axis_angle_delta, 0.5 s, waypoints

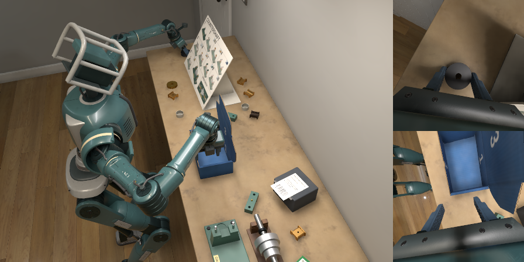R 398 -253 160, 0 26 -97, 100 0 0, 70. L 497 682 15, 40 10 -91, 26 -97 0, 57. Base. Camera 221 -1186 1203, 11 71 -69, 97 -22 -7

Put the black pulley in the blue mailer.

right position: 0.0 0.0 0.0
left position: -0.1 -0.4 10.3; rotation: -0.03 0.01 -1.00 0.5; gripper: 4.7
